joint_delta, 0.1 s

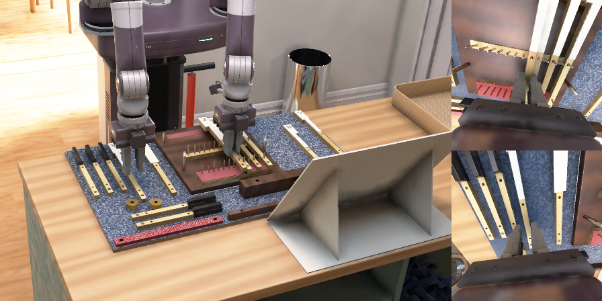R joints 8 39 28 89 1 24 -9, 460 -245 922, 0 1 -100, 0 100 1, 21. L joints -23 45 24 81 1 30 22, 466 14 922, 0 -1 -100, 0 100 -1, 11. Torso joints 803. Base. Camera 1899 -732 1919, -76 39 -53, 42 91 6

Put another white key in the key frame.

L500500500500500501500515 B500500500
